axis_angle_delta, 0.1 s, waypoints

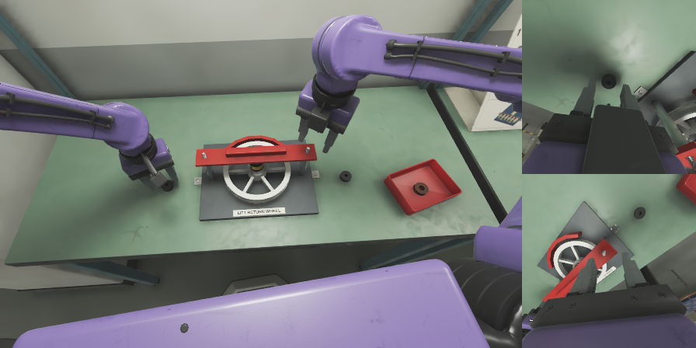R 411 -176 174, 0 1 -100, -63 -77 -1, 46. L 439 190 46, 0 0 -100, 29 -96 0, 46. Base. Head -9 61. Camera 115 -11 597, 48 -8 -87, -16 -99 0

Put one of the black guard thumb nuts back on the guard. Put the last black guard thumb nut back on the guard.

right position: -1.2 -7.6 -4.4; rotation: -0.01 0.00 1.00 44.0
left position: 0.0 0.0 0.0; rotation: 0.10 0.82 0.57 0.2
base: 0.0 0.0 0.0
head: 0.3 -0.7
